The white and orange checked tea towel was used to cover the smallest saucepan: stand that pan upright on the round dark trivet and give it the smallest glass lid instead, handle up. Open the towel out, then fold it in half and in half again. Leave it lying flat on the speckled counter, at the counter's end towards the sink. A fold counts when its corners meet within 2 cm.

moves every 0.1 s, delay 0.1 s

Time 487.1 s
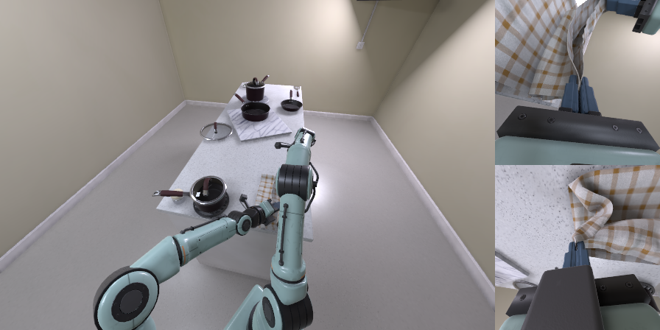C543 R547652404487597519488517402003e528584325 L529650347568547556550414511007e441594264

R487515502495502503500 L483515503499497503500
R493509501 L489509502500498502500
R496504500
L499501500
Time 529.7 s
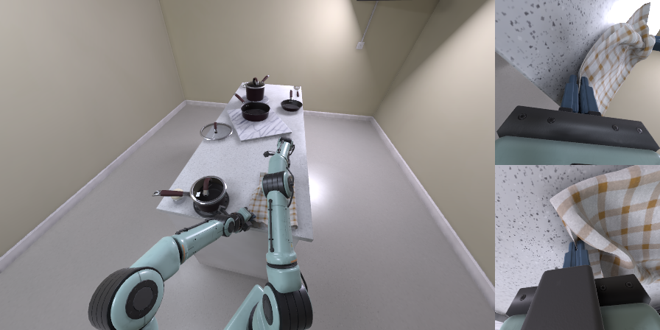C543 R543676413500600502479502402002e523608341 L504674349547571553557430543007e443592264

hold
hold
R501500502
hold
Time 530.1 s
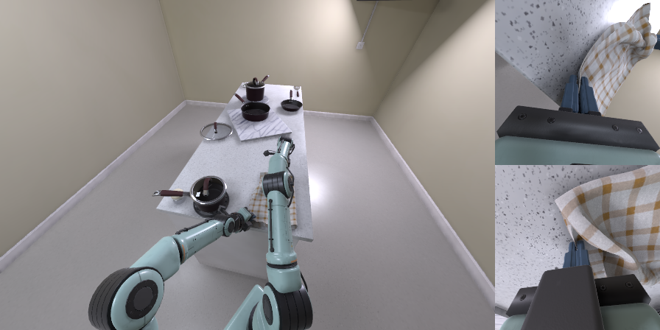C543 R544675415500600504479504402002e523608341 L504674349547571553557430543007e443592264

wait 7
L499503499
L499502499
R502500502
R503500503501500500500
R503500504 L500501499
R503501504502500499500
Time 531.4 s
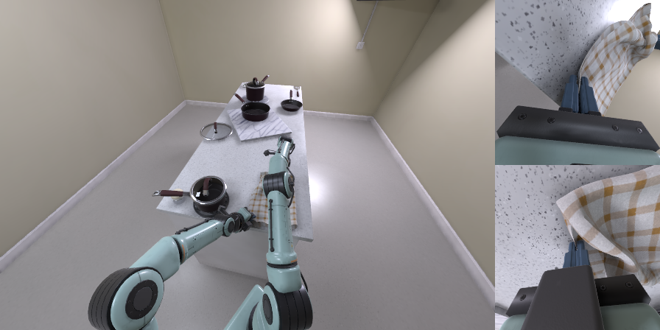C543 R544675416500600505479505402002e524608341 L504674349547571552557430543007e443592264

R503501504
hold
R502500502
hold
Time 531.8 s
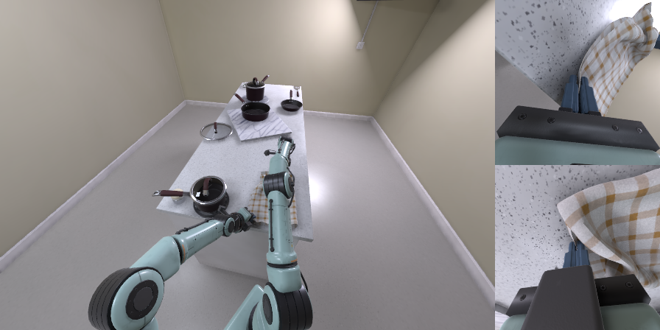C543 R545675417501600506479506402002e524609341 L504675348546572552558431544007e444592264

hold
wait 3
R500500499
hold
hold
